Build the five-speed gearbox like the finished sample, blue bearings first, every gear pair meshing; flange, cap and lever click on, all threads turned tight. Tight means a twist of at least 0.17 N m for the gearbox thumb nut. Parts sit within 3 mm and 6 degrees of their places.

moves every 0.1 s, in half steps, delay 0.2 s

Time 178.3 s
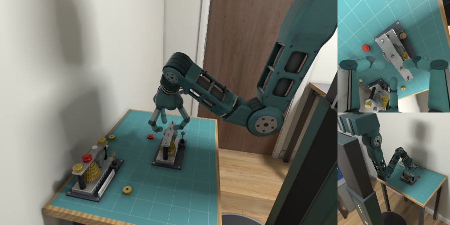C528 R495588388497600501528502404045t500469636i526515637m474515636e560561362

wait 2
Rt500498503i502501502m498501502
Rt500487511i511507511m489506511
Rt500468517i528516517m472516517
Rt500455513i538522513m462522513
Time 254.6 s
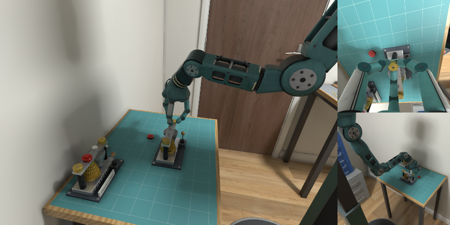C528 R501589403494600502555505417021t500481653i516509653m484509653e576532364

R499498503493608503500i488493493
R499498503493608503500t500511495
R499498503494608502500
R501498502493610503500
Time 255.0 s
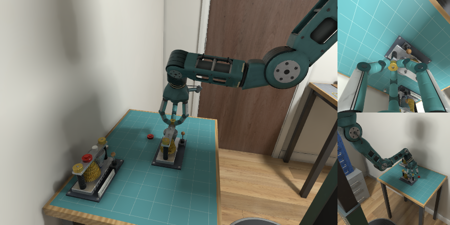C528 R501590403494600502480501402018t500482652i514508651m485509652e565527365

R501498502493608503500
R501498502493608503500
R501496502491608504500
R501496502491608504500
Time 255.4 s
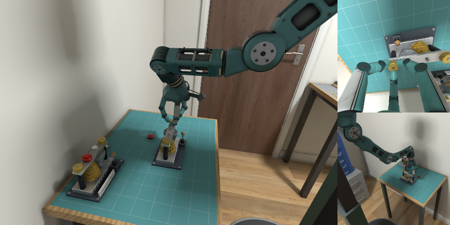C528 R501590403493600503416496446018t500482651i514508651m485509652e551518371

R503498501491608504500
R503498501491610504500
R503498501491608504500
R502498499492608506500
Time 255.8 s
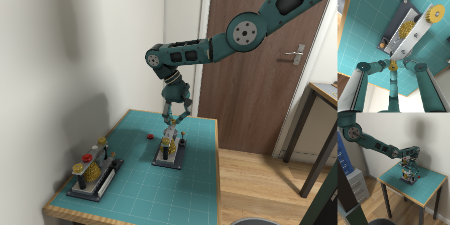C528 R501590403494600504403493522018t500482651i514508652m485509652e544509379

R502498499492610506500
R502498499492610506500
R502498499492610508500
R502498499492608508500
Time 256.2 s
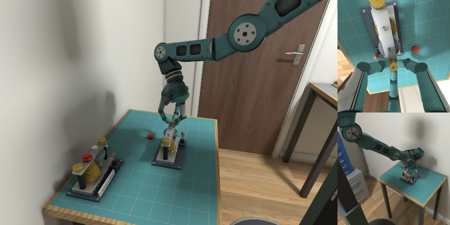C528 R501590403495600504448494585018t500482651i514508652m485508651e549511384

R501496497492608508500
R501496497492610508500
R501496497492610508500
R499496498494608507500
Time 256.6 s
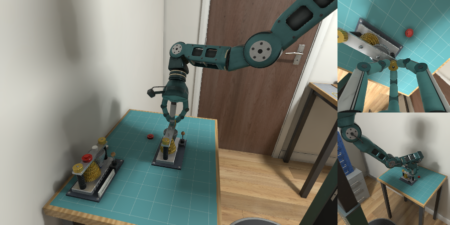C528 R501590403495600503523498597018t500482651i514508652m486508651e562521382

R499496498494610507500
R499496498494610507500i488492493m511492494
R499496498494608507500i489492493m511492494
R499496498496604506500i489492493m511492494
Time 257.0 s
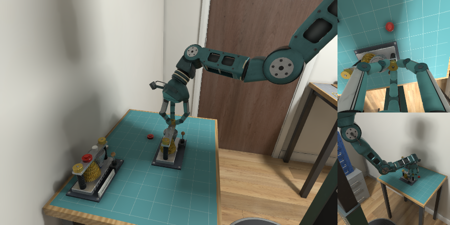C528 R501590403496600503586502551018t500482652i514508652m486508651e574529373

R497496499496594506500t500512495i489492494m511492494
R497496499499560507500i490492494m510492494
Ri490492494m511492494
Rt500510495i492493495m508493495
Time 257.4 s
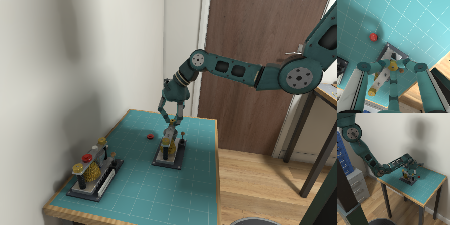C528 R501590403495600502598505479018t500481652i514508652m486508651e579533366

Rt500508496i494494496m506494496
Ri494494496m506494496
Ri494494496m507494496
R498494501500498500500t500504498i497497498m503497498
R498490501500492500500t500500501i499500500m501500500
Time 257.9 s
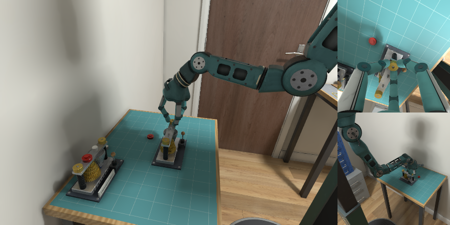C528 R501590403494600503595507469019t500481652i514508652m485509651e580533365

R498490501502468499500t500499500i501500500m499500500
R500492500506434498500t500498500i501501500m499501500
R500498500506410498500t500497499i501501499m498501499
R500500500506398498500t500498500m498501500
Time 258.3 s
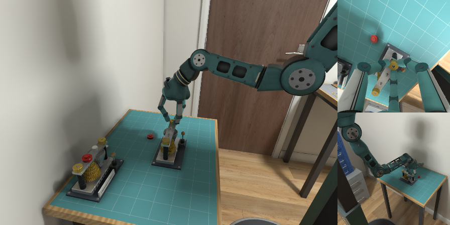C528 R501588403494600503599506485022t500481652i516509653m484509652e580533366

R500502500506394498500
R498500501507392497500i502501500
R499500503507392497500
R501500502506392498500m499501500
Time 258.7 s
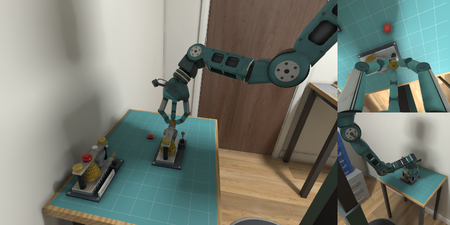C528 R501588403494600503582503556025t500478652i517510652m482510651e575530373

R500500500505392496500t500499500m498501501
R500500500507392495500i501501500
R497498499507392497500
R499498498507394497500
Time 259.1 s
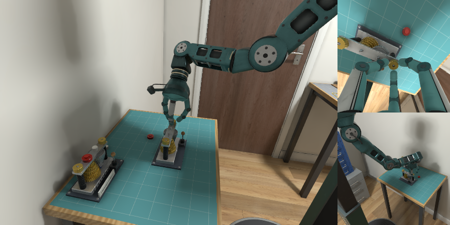C528 R501588403493600503517498599027t500478652i519511652m481511652e564522381

R499500498507392495500
R500500500507392495500
R497498499506392498500
R499500498507392497500
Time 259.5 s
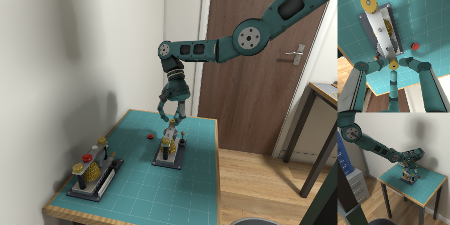C528 R501588403494600503441494581029t500477652i520511652m481511652e551513384

R499500498507392497500
R500500500507392497500
R500500500507394497500
R502500499509394496500
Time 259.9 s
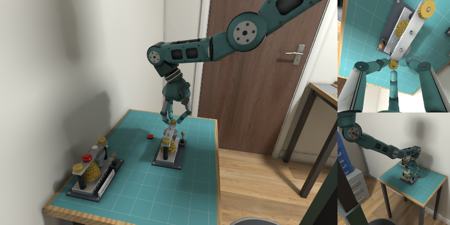C528 R501588403493600502401493514029t500477652i520511652m481511652e545509380

R501500497509392496500
R501500497507392497500
R502500499507394497500
R503500501507394497500
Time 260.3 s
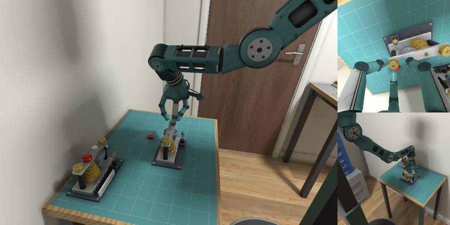C528 R501588403493600503421496439029t500477652i520511652m481511652e551517371

R502500499507392497500
R502500499507392497500
R502500499507394497500
R500500500507392497500
